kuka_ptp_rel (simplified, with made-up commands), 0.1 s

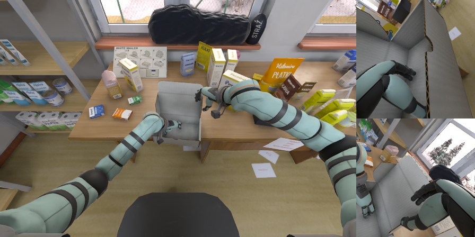R joints 48 50 -41 122 62 -76 64, 484 -94 1001, 18 19 -97, 85 47 25, 37, tips 13 14 105, 18 63 105, 3 64 105. L joints 30 12 -31 84 51 -70 -10, 496 32 772, 17 8 -98, -48 88 -1, 80, tips 10 7 104, 17 -87 105, 3 -83 105. Torso joints 277. Base. Head 0 48. Camera 113 -1 1397, 60 0 -80, 0 -100 0

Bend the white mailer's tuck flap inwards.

R: PTP_REL {A1 2.50, A2 -1.86, A3 -0.04, A4 -0.88, A5 0.59, A6 -4.84, A7 6.39}
R: GRIP(35.6)
R: SET_thumb({thumb_x 0.0, thumb_y 5.0, thumb_z -1.0})
R: SET_index({index_x -0.5, index_y -2.9, index_z -0.5})
R: SET_middle({middle_x 0.0, middle_y -1.7, middle_z -0.5})
L: GRIP(80.2)
